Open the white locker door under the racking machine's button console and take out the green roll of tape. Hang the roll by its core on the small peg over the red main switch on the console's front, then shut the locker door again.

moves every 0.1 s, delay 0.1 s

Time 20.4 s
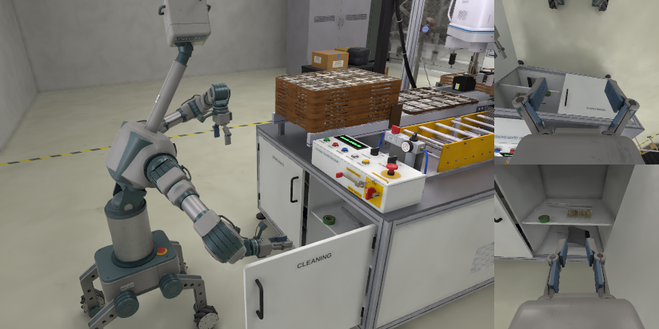C526 R532718525590517540541498409033e477654444 L468639600500600500450500587096e433617665

hold
hold
hold
B503502500
B510508499
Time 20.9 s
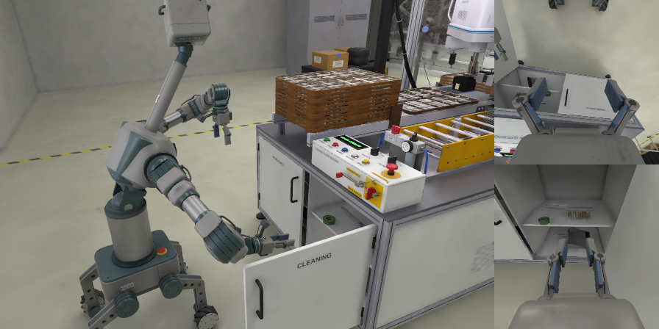C526 R532718526590517540541499409033e477654445 L468639600500600500450500587096e433617665

B520517499
B529525498
B537532498
B543537498
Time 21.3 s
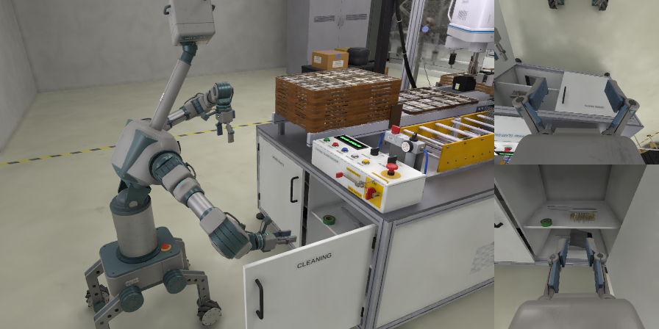C526 R537718537590517540541499409033e482654459 L473639611500600500451500587096e438618680

B547539497
L499499501 B548540497
B547539498
B545537498
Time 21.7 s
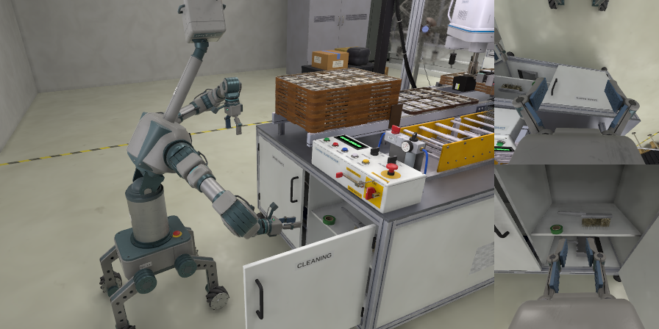C526 R547718564590517539540499408033e490654484 L483639640500600499452500587096e449617705

B540532498
B533527499
B523520499
B514512499
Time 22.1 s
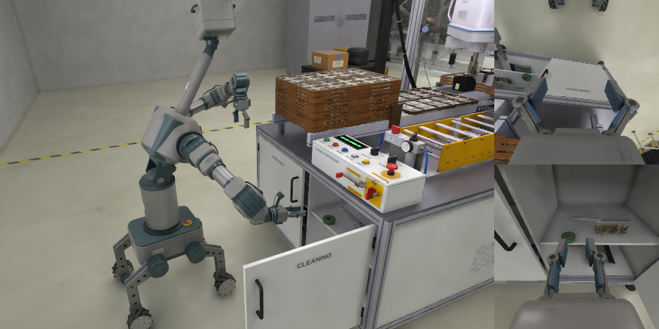C526 R553718580591517539539499408033e497654501 L490639656500600499452501588096e457617721

hold
hold
hold
hold
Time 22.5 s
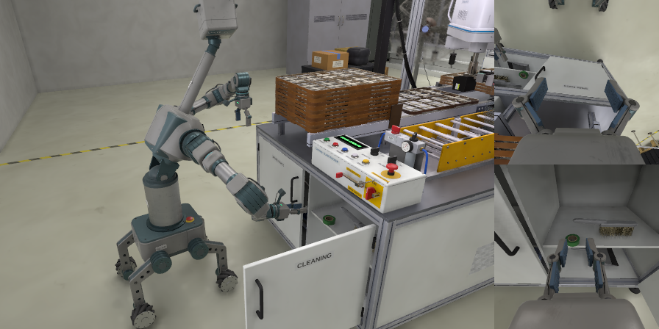C526 R554718582591517538539499408033e497654502 L491639658500600499452500588096e457617723

hold
hold
hold
hold
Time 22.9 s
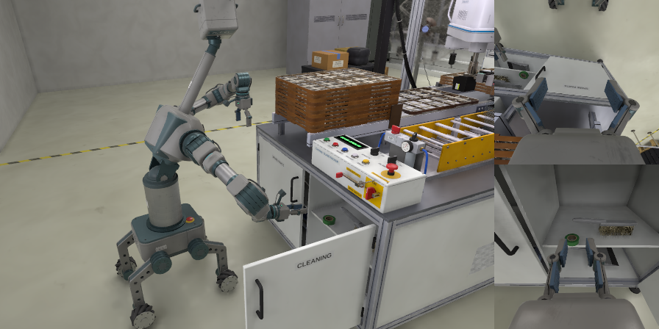C526 R554718582591517539539499408033e497654502 L491639658500600500452500588096e457617723

hold
R503501502499501501500
R509504504499502503500
R517508508498503506500
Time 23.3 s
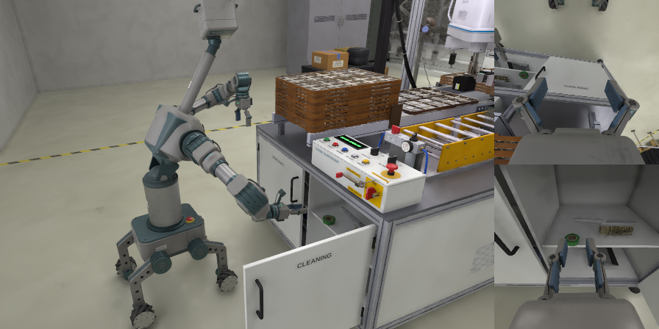C526 R555719583591519538538499408033e498655503 L491639658500600500452500588096e457617723

R523512510497504508500
R528515512496505510500
R530517513496505512500
R531517515496505513500
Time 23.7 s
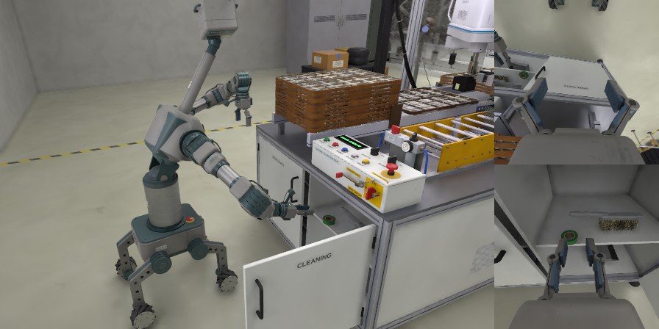C526 R566725588590532531533499406033e503661509 L491639658500600500452500588096e457617723

R530517514497505513500
R529515513497504513500
R527515512497504512500
R523512511498504510500e517506524
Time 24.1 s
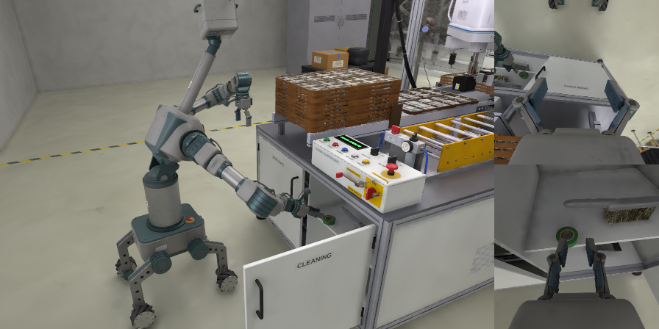C526 R580734594583550523527499404033e509666518 L491639658500600500452500588096e457617723

R519510509498503509500
R513505506499502506500
R507503504499501504500
R503500502
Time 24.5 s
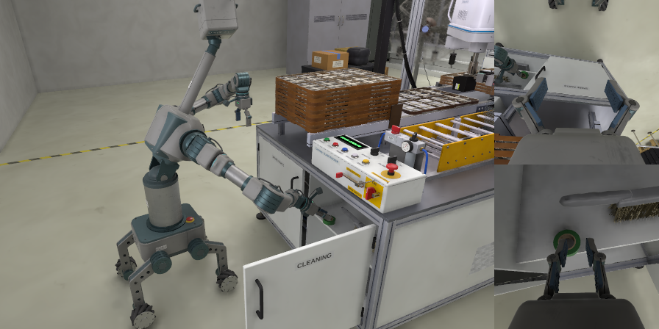C526 R587739598578560519523500403033e514667524 L491639658500600500452500588096e457617723

hold
hold
R502500500500500500500
R506502501500500502500
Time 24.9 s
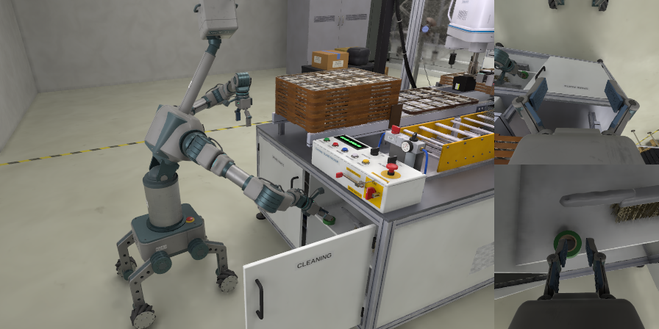C526 R588739598577561518523500403033e514667525 L491639658500600500452500588096e457617723

R510505502500501503500
R512507503499501504500
R510509501499500503500
R506508501500500502500
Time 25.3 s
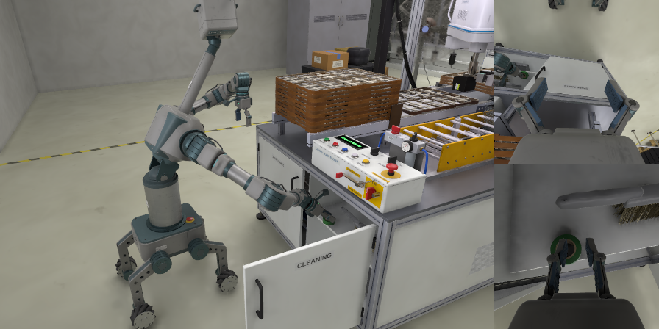C526 R593743599574565517523500403033e516668529 L491639658500600500452500588096e457617723

R503509500
R501509501
R500507500
R499503500
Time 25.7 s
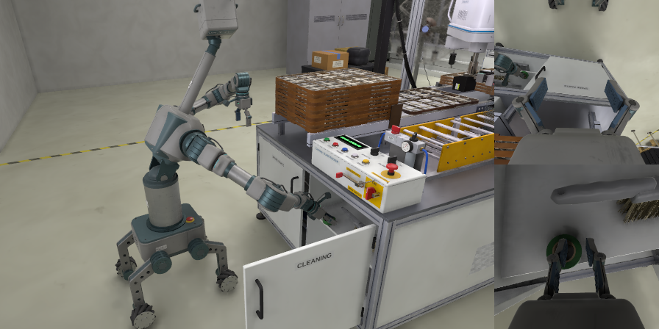C526 R594748599574565517522501403033e516670531 L491639658500600500452500588096e457617723

hold
R499501500
hold
R499500499499500501477
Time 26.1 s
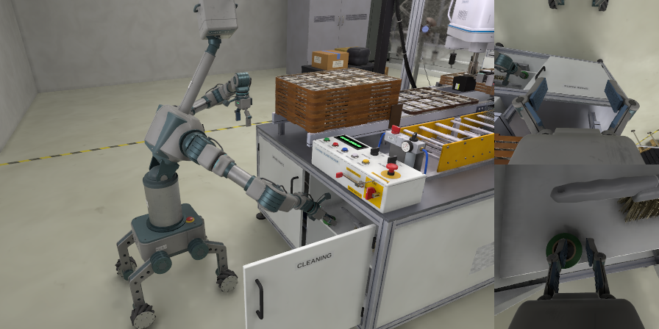C526 R594748599574565517522501403033e516671531 L491639658500600500452500588096e457617723

R500500499
hold
R499500500
hold
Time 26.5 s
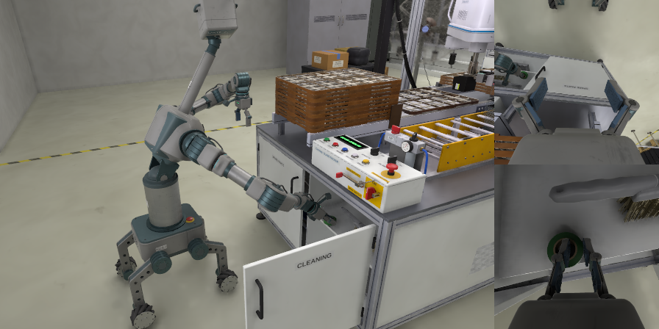C526 R594748599573566517522500403021e516670532 L491639658500600500452500588096e457617723

hold
R498497501
R497493499
R496488495501501501500
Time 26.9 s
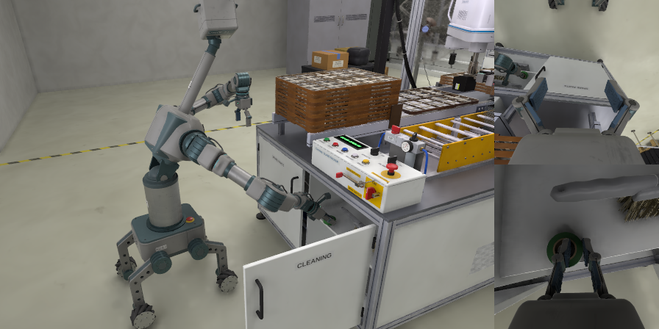C526 R594747599573566517522500403021e516670531 L491639658500600499452500588096e457617723

R493483491504502502500
R489482483508505505500
R487483473511507509500
R485485466514509512500
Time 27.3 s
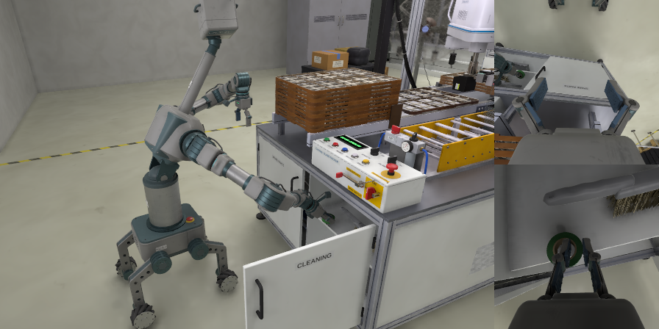C526 R590741591569570519515512402020e513664522 L491639658500600500452500588096e457617723

R483485463515510513500
R483484463516510513500
R483483464517511512500
R483479466518512510500
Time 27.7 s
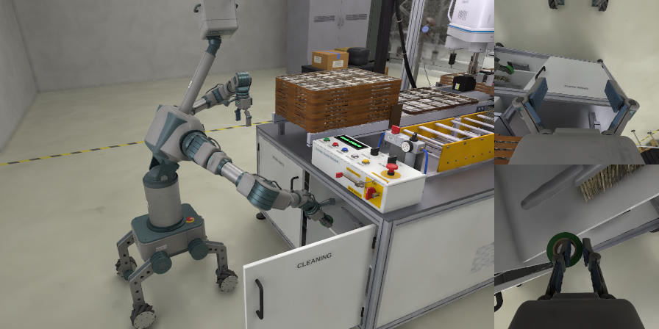C526 R583735576559577526495535407020e505652508 L491639658500600500452500588096e457617723

R483474469518513509500
R484469472518513508500
R484468474518513507500
R484469476518513506500
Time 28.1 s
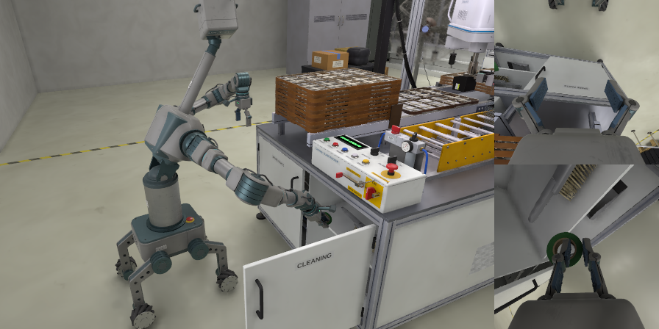C526 R576723563555576535472556422020e494639498 L491639658500600500452500588096e457617723

R486471478516512506500
R489478483512509504500
R492485490508506503500
R496492495504503501500
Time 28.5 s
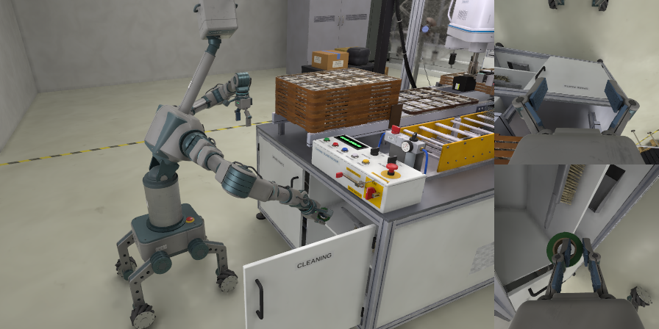C526 R572714555555572541457567440020e486631493 L491639658500600500452500588096e457617723

R499496499501501500500
hold
R499498501
R498497500501501500500
R497491497503504501500
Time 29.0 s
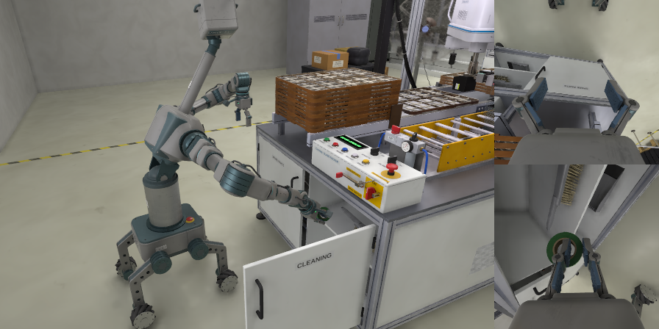C526 R572714555556572541457567440020e486630493 L491639658500600500452500588096e457617723

R495484491505509502500
R492472483510517503500e480491492
R489463476514524504500e471490490
R487459473517528504500e464491489
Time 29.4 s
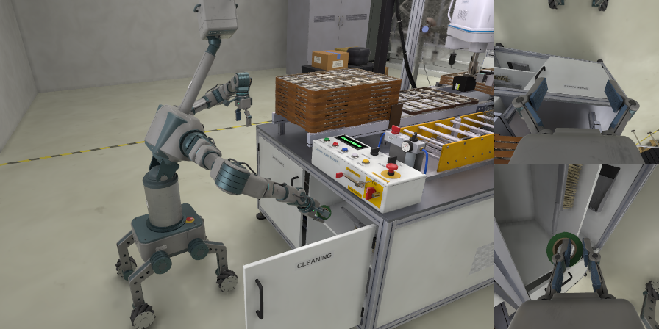C526 R570705549561570538444571458020e476625489 L491639658500600500452500588096e457617723

R487460472518530504500
R490460473518531503500
R492460475518532503500
R496461478519532503500
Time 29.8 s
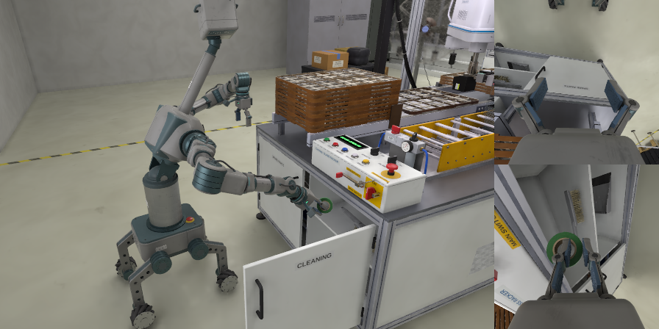C526 R566688537571566524431572506020e459624486 L491639658500600499452500588096e457617723

R501459481519532503500e490512497
R505456483519531503500e501512499
R509454483519531503500e510509500
R511453484519529504500e519506502
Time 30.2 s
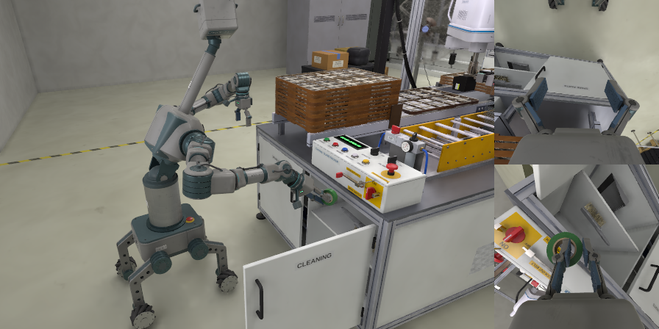C526 R567670529576565507443560556020e456628485 L491639658500600500452500588096e457617723

R511455487519525504500e523505503
R508465491515519503500
R505476494510512502500
R502487498505506501500
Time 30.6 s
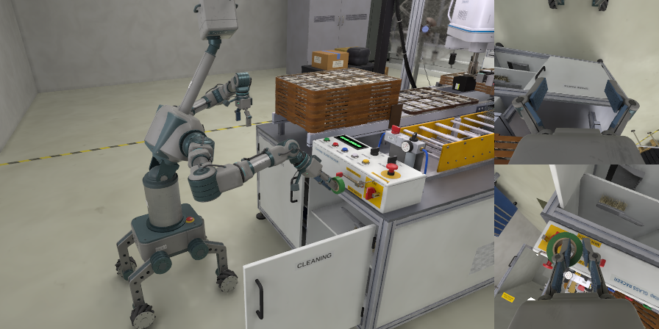C526 R571654524572569498464540584020e463629485 L491639658500600500452500588096e457617723

hold
hold
R499498500
R500498499
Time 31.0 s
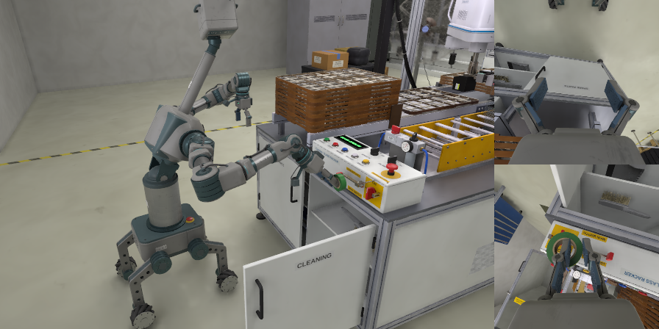C526 R572652523572570497467538587020e463629486 L491639658500600500452500588096e457617723

R503497496
R507495492
R512493487
R515493484500500500500
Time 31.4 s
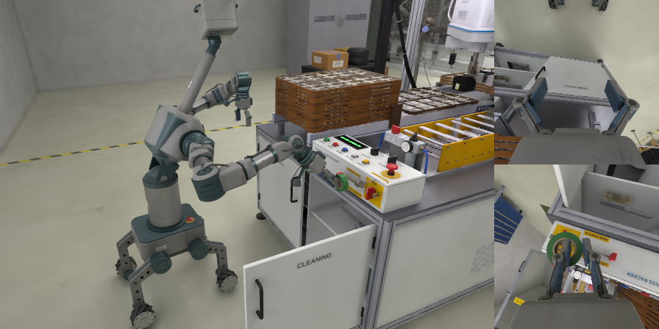C526 R574652521571570497467537586020e465629486 L491639658500600500452500588096e457617723

R516494486500500501500
R515494492
R513496499
R511497503499500499500
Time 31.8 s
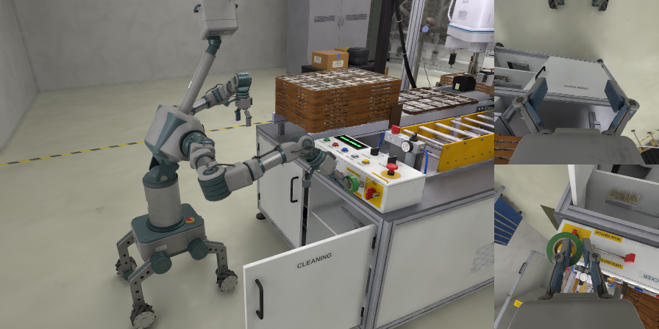C526 R582650516570571498466537587020e471630487 L491639658500600500452500588096e457617723

R510497504
R509498505
R509498505
R509497505
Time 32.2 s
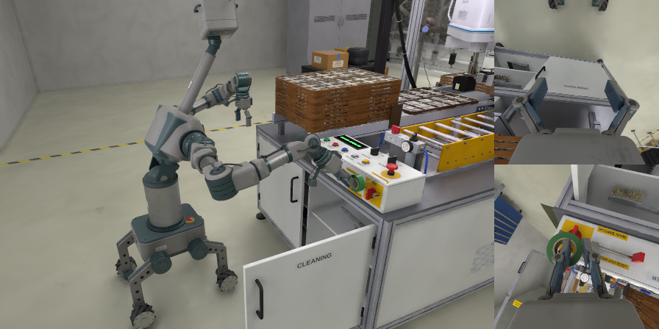C526 R587650518571571497466537586020e476630489 L491639658500600500452500588096e457617723

R509498504
R508501502498500499500
R505504500492500497500
R503506499487500495500
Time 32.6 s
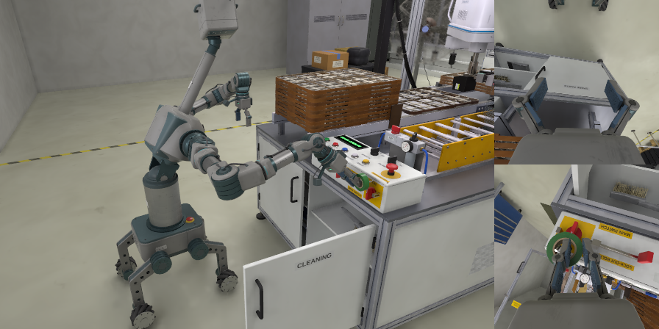C526 R591651519572570495466540585020e479630490 L491639658500600500452500588096e457617723

R501506498484500493500
R500506497484500493500e503503501
R500505498486500495500
R500503499490500496500
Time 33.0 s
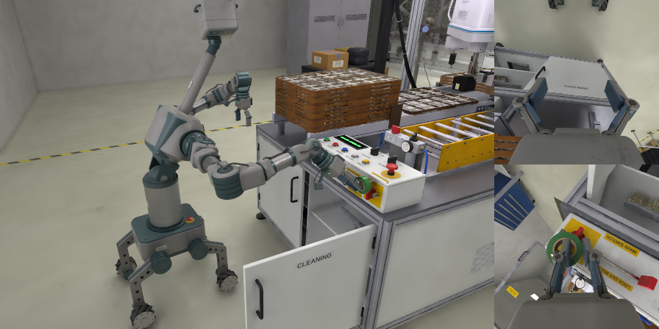C526 R592655518578560481471561574020e479631490 L491639658500600500452500588096e457617723

R499501499495500498500
hold
hold
hold
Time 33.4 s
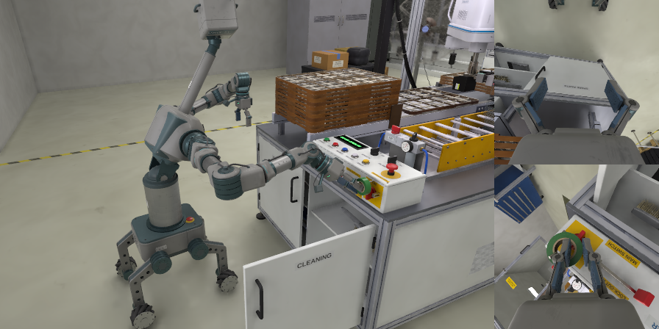C526 R592656517579557477472567569020e479631490 L491639658500600500452500588096e457617723

R499498501500500500510
hold
hold
hold
